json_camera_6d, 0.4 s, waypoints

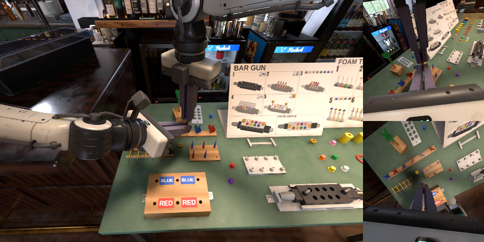R 17 -16 428, 0 72 69, 80 41 -43, 6. L 12 20 455, 64 -4 76, 67 51 -54, 7. Base. Camera 1350, 0 -72 -69
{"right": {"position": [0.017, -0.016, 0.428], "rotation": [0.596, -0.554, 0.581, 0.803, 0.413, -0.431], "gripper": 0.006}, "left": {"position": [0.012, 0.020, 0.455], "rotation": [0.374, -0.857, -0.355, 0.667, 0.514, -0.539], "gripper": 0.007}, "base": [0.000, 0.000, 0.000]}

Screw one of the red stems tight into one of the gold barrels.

{"right": {"position": [0.017, -0.016, 0.428], "rotation": [1.000, 0.014, -0.015, -0.020, 0.690, -0.724], "gripper": 0.000}, "left": {"position": [0.012, 0.020, 0.455], "rotation": [0.375, -0.855, -0.357, 0.665, 0.517, -0.539], "gripper": 0.000}, "base": [0.000, 0.000, 0.001]}
